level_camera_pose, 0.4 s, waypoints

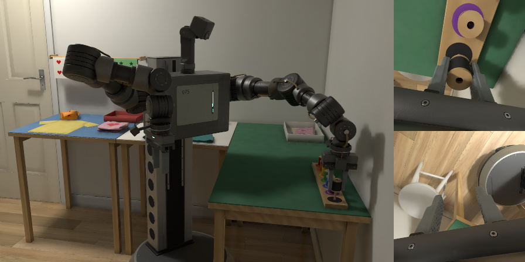R -117 425 1164, 0 100 0, -56 0 83, 51. L 492 505 1204, 0 100 0, 98 0 -18, 31. Base. Camera 1332, 0 25 97, 100 -1 0
R471606541500600500444500583051 L623626551500600500598500482031 B500500500

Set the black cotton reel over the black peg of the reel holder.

L623629551500600500598500481022
